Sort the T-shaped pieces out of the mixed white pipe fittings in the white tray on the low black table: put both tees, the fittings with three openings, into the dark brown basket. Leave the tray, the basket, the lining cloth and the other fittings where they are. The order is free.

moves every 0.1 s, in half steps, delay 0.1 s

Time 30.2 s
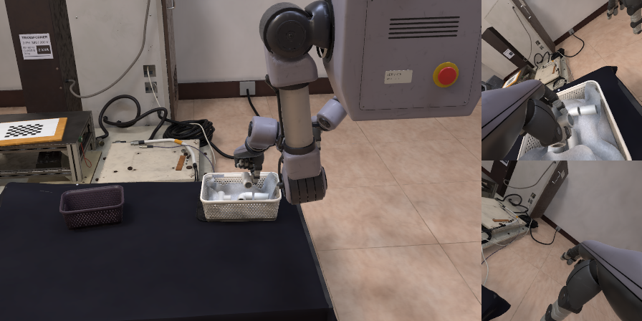C525 R560692690498596527494473596096t515488623i526605624m505606625r484606622l460602603e603609595 L506692629500600499535500406010t513471625i522437626m505456568r488458560l473462554e532643528

hold
hold
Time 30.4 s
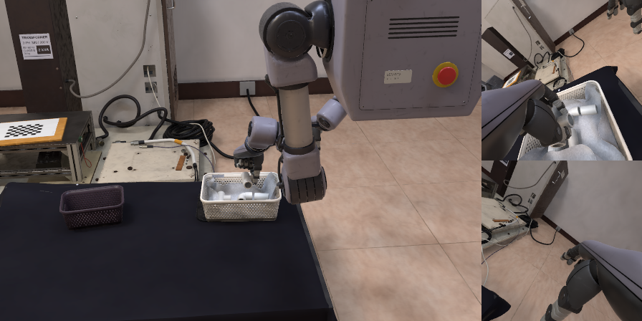C525 R560692690498596527494473596096t515488623i526605624m505606625r484606622l460602603e603609595 L505692630500600499535500406010t513471625i522437626m505456568r488458560l473462554e532643528

hold
hold
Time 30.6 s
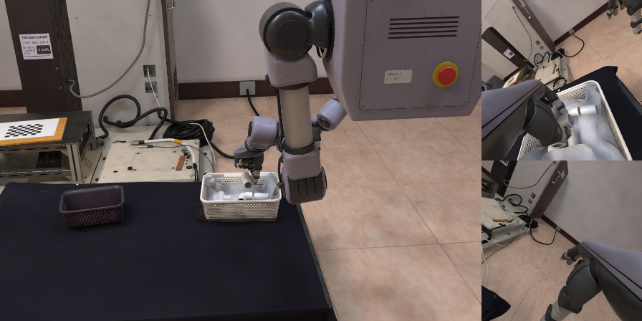C525 R560692690498596527494473596096t515488623i526605624m505606625r484606622l460602603e603609595 L505692630500600499535500406010t513471625i522437626m505456568r488458560l473462554e532643528

hold
B503504497
B510514491
B519527482
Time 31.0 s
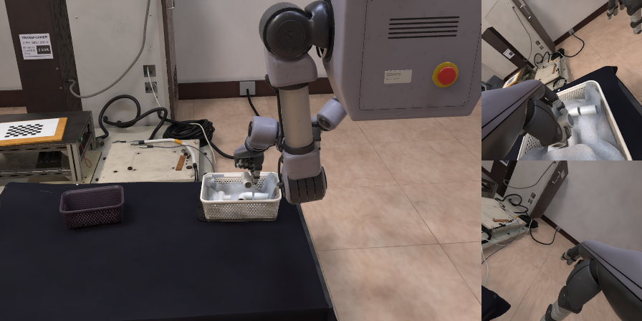C525 R560692690498596527494473596096t515488623i526605624m505606625r484606622l460602603e602609595 L506693630500600499535499406010t513471625i522437626m505456568r488458560l473462554e531643529

B527537475
B532542472
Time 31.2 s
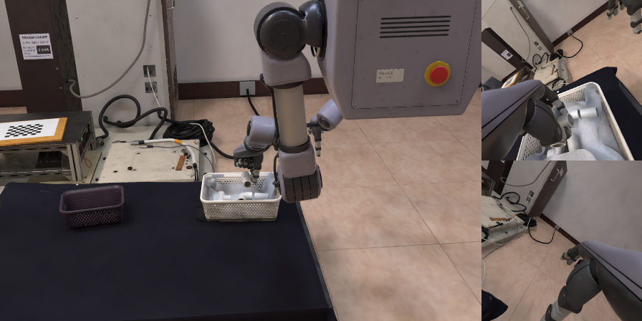C525 R561692693499596527496473596096t515488623i526605624m505606625r484606622l460602603e599609598 L504693634500600499533499406010t513471625i522437626m505456568r488458560l473462554e526643533

B533544471
B528538474
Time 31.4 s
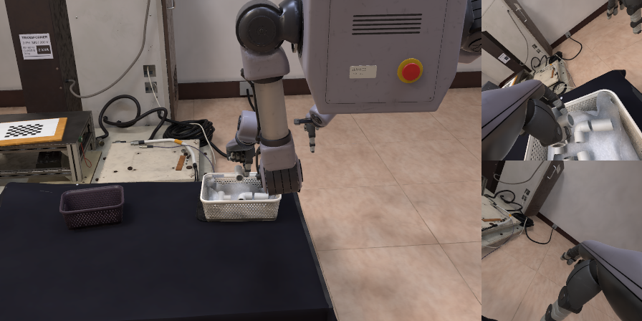C525 R555692703500596528502472596096t515488623i526605624m505606625r484606622l460602603e589609606 L496692647499600500528500404010t513471625i522437626m505456568r488458560l473462554e512643546

B522530479
B513518487
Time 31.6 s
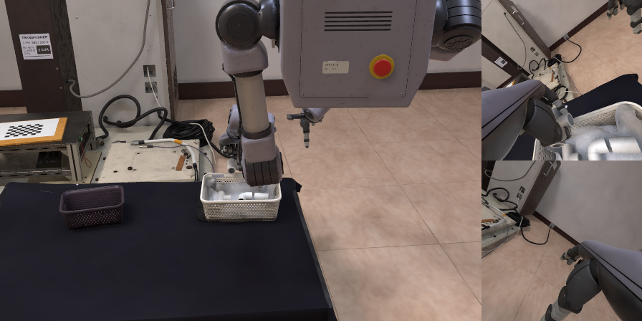C525 R554691710501596528505472596096t515488623i526605624m505606625r484606622l460602603e585609610 L492692657499600500524500403010t513471625i522437626m505456568r488458560l473462554e506643553

hold
hold
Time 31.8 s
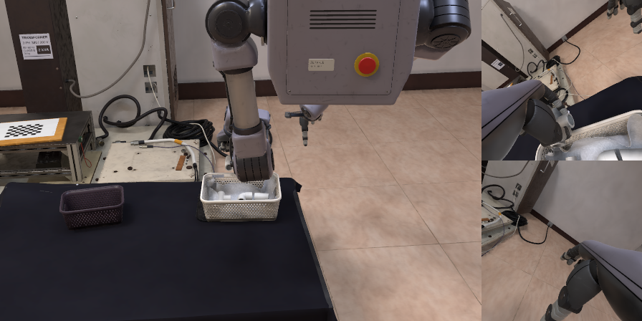C525 R553691712501596528507472596096t515488623i526605624m505606625r484606622l460602603e584609611 L491692660500600500522500403010t513471625i522437626m505456568r488458560l473462554e504643555

hold
hold
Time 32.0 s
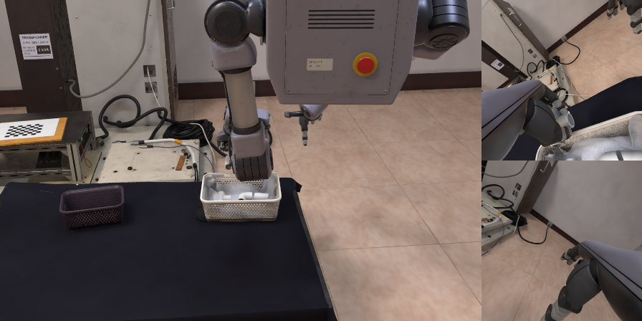C525 R554691712502596527507473596096t515488623i526605624m505606625r484606622l460602603e584609611 L492692659500600499522500403010t513471625i522437626m505456568r488458560l473462554e505643555

hold
hold
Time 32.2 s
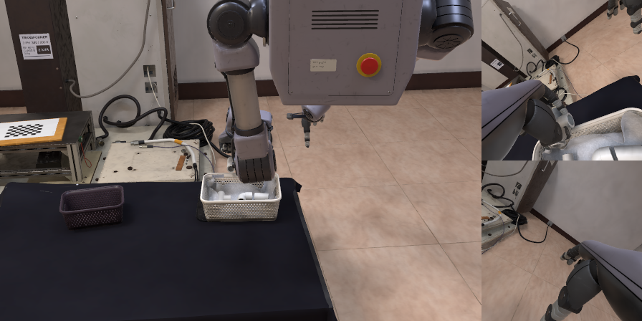C525 R555692710502596527507473596096t515488623i526605624m505606625r484606622l460602603e584609611 L493693657500600499522499403010t513471625i522437626m505456568r488458560l473462554e505643554

hold
hold
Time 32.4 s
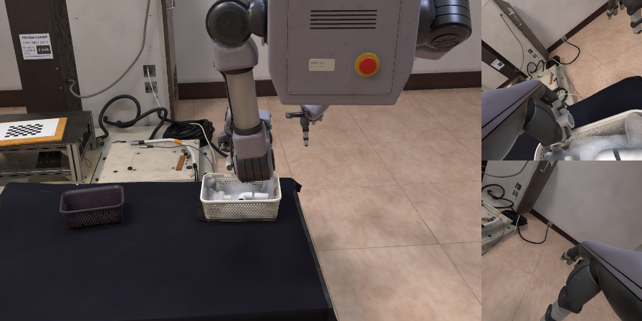C525 R554691712501596528507472596096t515488623i526605624m505606625r484606622l460602603e584609611 L492692659500600500522500403010t513471625i522437626m505456568r488458560l473462554e505643554

hold
hold
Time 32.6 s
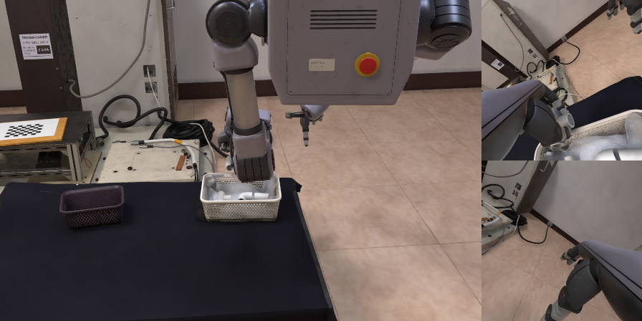C525 R554692711502596527507473596096t515488623i526605624m505606625r484606622l460602603e584609611 L492692658500600499522500403010t513471625i522437626m505456568r488458560l473462554e505643554

L478498496500494500500
L453496488500488500500
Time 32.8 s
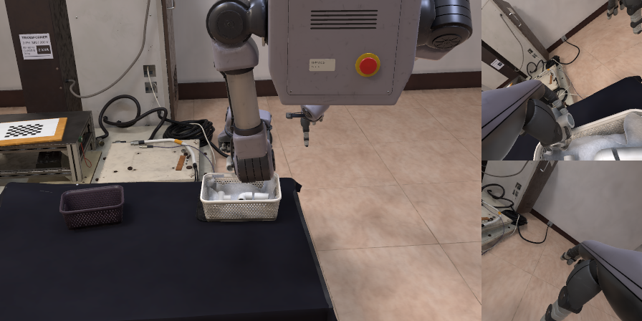C525 R555692711502596527507473596096t515488623i526605624m505606625r484606622l460602603e584609611 L492692658500600500522500403010t513471625i522437626m505456568r488458560l473462554e505643554

L425496477500482500500
L405496469500476500500
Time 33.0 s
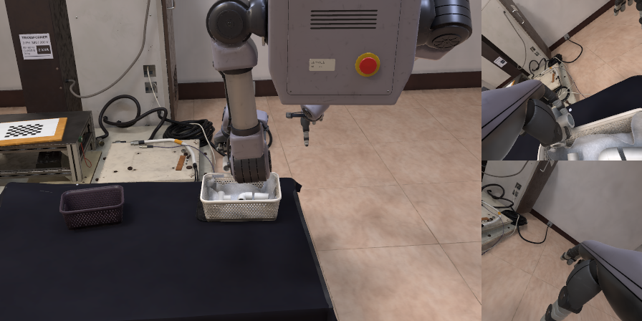C525 R555692712502596527507472596096t515488623i526605624m505606625r484606622l460602603e584609611 L488692657500600500527500404010t513471625i522437626m505456568r488458560l473462554e501644553

L395494468500474500500
L394492470500474500500
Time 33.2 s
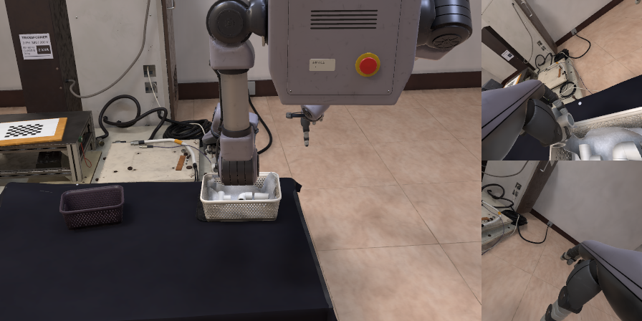C525 R555692711502596527507473596096t515488623i526605624m505606625r484606622l460602603e584609611 L478692654500600500535500406010t513471625i522437626m505456568r488458560l473462554e493644550

L396492470500474500500
L398494471499474502500
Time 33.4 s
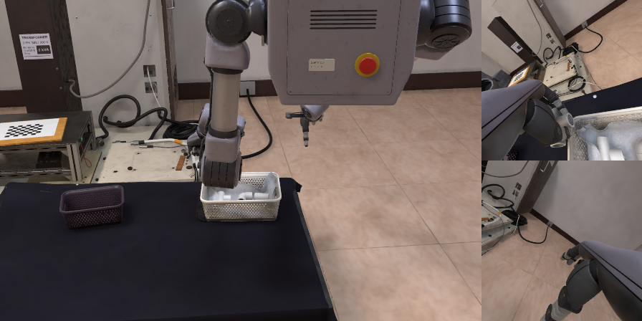C525 R554692711501596527507473596096t515488623i526605624m505606625r484606622l460602603e584609611 L466691651500600500544500410010t513471625i522437626m505456568r488458560l473462554e482643547

L396494470499474502500
L394494470500472500500
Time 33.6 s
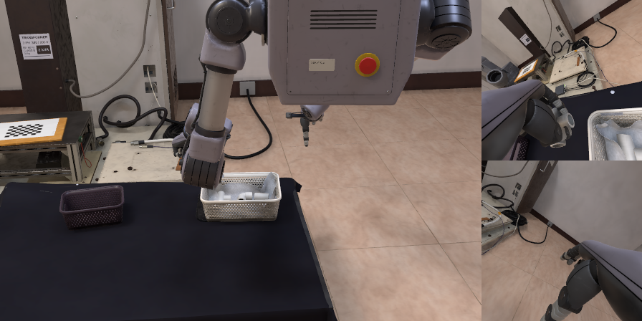C525 R554692711501596527507473596096t515488623i526605624m505606625r484606622l460602603e584609611 L455690648500600500553500415010t513471625i522437626m505456568r488458560l473462554e472641545

L394492470500472500500
L396492470499474502500
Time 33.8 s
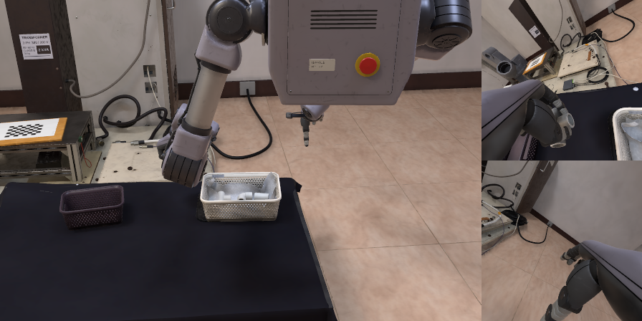C525 R555692711502596527507473596096t515488623i526605624m505606625r484606622l460602603e584609611 L443690644501600500561499421010t513471625i522437626m505456568r488458560l473462554e461637543

L396494468499474502500
L396494468500474500500
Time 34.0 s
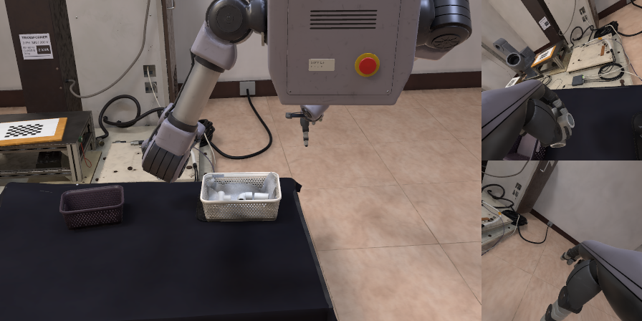C525 R554692711501596527507473596096t515488623i526605624m505606625r484606622l460602603e584609611 L431689641500600500569499428010t513471625i522437626m505456568r488458560l473462554e451632541

L396494468500474500500
L396494470499474502500
